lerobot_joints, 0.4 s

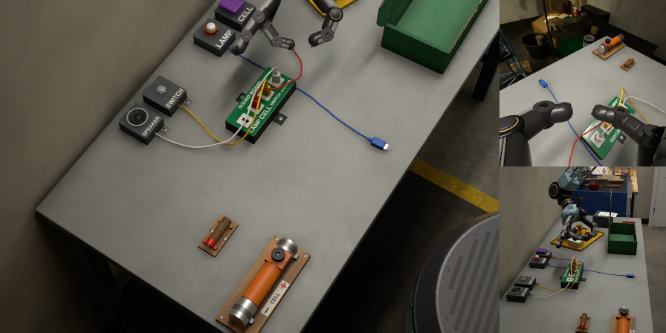R joints 10 53 -11 85 40 94 -71, 673 -28 162, -44 70 -56, 84 55 4, 26, tips 0 -26 157, 30 123 158, 0 24 160, -30 124 158. Torso joints 518. Camera 338 886 1456, 22 -43 -88, -91 -41 -3
{"j1.pos": 9.5, "j2.pos": 53.2, "j3.pos": -11.4, "j4.pos": 84.8, "j5.pos": 39.5, "j6.pos": 94.3, "j7.pos": -71.4, "grip.pos": 17, "thumb_x.pos": 0.0, "thumb_y.pos": -25.9, "thumb_z.pos": 157.4, "index_x.pos": 30.3, "index_y.pos": 122.8, "index_z.pos": 158.0, "middle_x.pos": 0.0, "middle_y.pos": 23.6, "middle_z.pos": 159.8, "ring_x.pos": -30.3, "ring_y.pos": 123.5, "ring_z.pos": 157.9, "t1.pos": 518.0}

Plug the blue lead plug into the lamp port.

{"j1.pos": 3.4, "j2.pos": 47.5, "j3.pos": -11.9, "j4.pos": 95.6, "j5.pos": 30.5, "j6.pos": 84.7, "j7.pos": -83.1, "grip.pos": 17, "thumb_x.pos": 0.0, "thumb_y.pos": -26.4, "thumb_z.pos": 157.6, "index_x.pos": 30.3, "index_y.pos": 124.7, "index_z.pos": 157.2, "middle_x.pos": 0.0, "middle_y.pos": 23.3, "middle_z.pos": 159.5, "ring_x.pos": -30.3, "ring_y.pos": 124.3, "ring_z.pos": 156.9, "t1.pos": 518.1}
